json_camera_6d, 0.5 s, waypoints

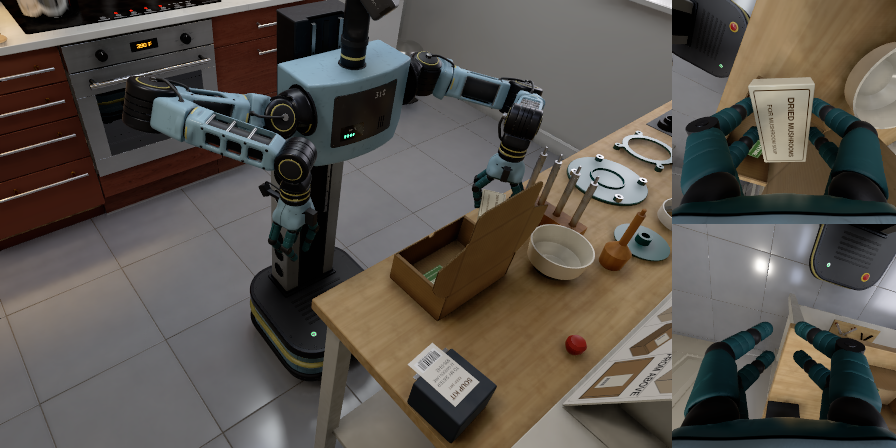R -91 49 1062, -8 75 65, 60 -49 63, 22, tips 19 -19 131, 19 19 131, -19 19 131, -19 -19 131. L 384 -51 1219, -10 77 63, 94 28 -21, 51, tips 19 32 131, 19 -35 131, -19 -34 131, -19 34 131. Base. Camera 906, 8 -73 -67
{"right": {"position": [-0.091, 0.049, 1.062], "rotation": [-0.796, -0.442, 0.413, 0.600, -0.488, 0.634], "gripper": 0.022, "thumb": [0.019, -0.019, 0.131], "index": [0.019, 0.019, 0.131], "middle": [-0.019, 0.019, 0.131], "ring": [-0.019, -0.019, 0.131]}, "left": {"position": [0.384, -0.051, 1.219], "rotation": [0.338, -0.567, 0.751, 0.936, 0.284, -0.207], "gripper": 0.051, "thumb": [0.019, 0.032, 0.131], "index": [0.019, -0.035, 0.131], "middle": [-0.019, -0.034, 0.131], "ring": [-0.019, 0.034, 0.131]}, "base": [0.000, 0.000, 0.000]}

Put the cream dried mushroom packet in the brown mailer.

{"right": {"position": [-0.091, 0.049, 1.062], "rotation": [-0.796, -0.442, 0.414, 0.600, -0.488, 0.633], "gripper": 0.022, "thumb": [0.019, -0.019, 0.131], "index": [0.019, 0.019, 0.131], "middle": [-0.019, 0.019, 0.131], "ring": [-0.019, -0.019, 0.131]}, "left": {"position": [0.322, 0.003, 1.186], "rotation": [0.782, -0.321, 0.534, 0.610, 0.569, -0.551], "gripper": 0.037, "thumb": [0.019, 0.020, 0.129], "index": [0.019, -0.014, 0.127], "middle": [-0.019, -0.015, 0.127], "ring": [-0.019, 0.015, 0.127]}, "base": [0.000, 0.000, 0.000]}
